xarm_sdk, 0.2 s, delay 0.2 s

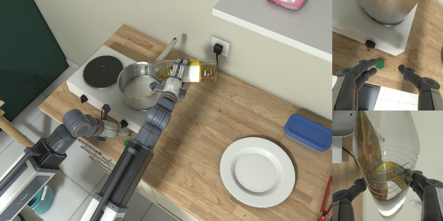R 846 -60 241, 95 24 -21, 20 8 98, 74, tips 0 -46 145, 12 43 146, -12 46 147. L 558 26 122, 45 -13 -89, 27 -93 27, 46, tips 0 32 145, 12 -31 146, -12 -32 147. Camera 307 -434 1067, 38 34 -86, 57 -82 -7
right.set_servo_cartesian([846.1, -60.2, 240.6, 102.2, 1.4, 104.7])
right.set_gripper_position(497)
right.move_thumb(0.0, -46.4, 144.8)
right.move_index(11.5, 42.7, 146.3)
right.move_middle(-11.5, 46.2, 146.5)
left.set_servo_cartesian([558.5, 25.9, 122.0, 163.2, -22.4, 22.6])
left.set_gripper_position(313)
left.move_thumb(0.0, 32.0, 145.0)
left.move_index(11.5, -31.1, 146.3)
left.move_middle(-11.5, -31.8, 147.0)

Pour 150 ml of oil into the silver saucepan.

right.set_servo_cartesian([845.8, -60.2, 241.2, 102.1, 1.5, 104.7])
right.set_gripper_position(398)
right.move_thumb(0.0, -11.4, 137.1)
right.move_index(11.5, 13.9, 140.5)
right.move_middle(-11.5, 16.4, 141.6)
left.set_servo_cartesian([558.4, 25.9, 122.1, 163.2, -22.4, 22.6])
left.set_gripper_position(314)
left.move_thumb(0.0, 32.3, 145.0)
left.move_index(11.5, -31.2, 146.2)
left.move_middle(-11.5, -32.3, 146.7)
